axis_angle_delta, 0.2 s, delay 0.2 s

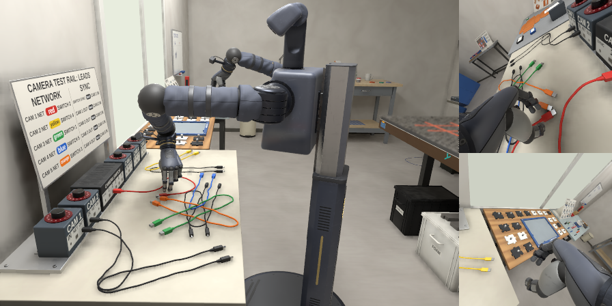R 497 -358 299, 4 6 -100, 82 -58 0, 33, tips 15 22 125, 24 71 125, 6 71 125, -10 40 66, -21 39 60. L 445 212 42, 5 5 -100, 68 -73 0, 28, tips 15 -25 124, 24 -67 126, 6 -68 125, -10 -40 66, -21 -39 60. Base. Camera -194 1179 544, 35 -88 -31, -93 -38 1

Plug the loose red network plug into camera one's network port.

right position: 0.0 0.0 0.0; thumb: 0.0 0.0 0.0; index: 0.0 -0.1 0.0; middle: 0.0 0.0 0.0; ring: 0.0 0.0 0.1; little: 0.0 0.0 0.0
left position: -2.5 -2.1 -1.8; rotation: 0.01 0.02 1.00 0.5; gripper: 1.1; thumb: 0.1 -1.5 -0.3; index: -0.1 1.0 -0.2; middle: 0.0 0.9 -0.2; ring: 0.0 -0.1 -0.2; little: 0.0 0.0 -0.2
base: 0.0 0.0 0.0
